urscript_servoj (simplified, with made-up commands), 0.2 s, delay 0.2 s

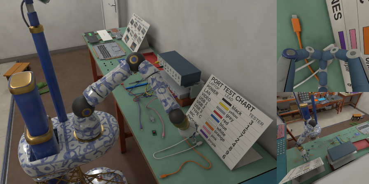R joints -8 54 -56 106 95 61 -54, 576 -210 831, 53 15 -84, 65 -71 28, 0, tips 0 -9 132, 5 3 131, -8 5 133. Torso joints 474. Base. Camera 26 -916 1722, 27 77 -57, 94 -35 -3
servoj([-0.1360, 0.9380, -0.9814, 1.8482, 1.6627, 1.0646, -0.9366])
rq_move(255)
set_thumb([0.000, -0.009, 0.132])
set_index([0.005, 0.003, 0.131])
set_middle([-0.008, 0.005, 0.133])
set_torso([0.474])
set_base([0.000, 0.000, 0.0000])

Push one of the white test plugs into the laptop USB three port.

servoj([-0.2420, 0.7915, -1.1220, 1.9394, 1.5447, 1.0675, -0.8291])
rq_move(254)
set_thumb([0.000, 0.002, 0.124])
set_index([-0.008, -0.004, 0.120])
set_middle([0.008, -0.004, 0.119])
set_base([0.000, 0.000, -0.0003])
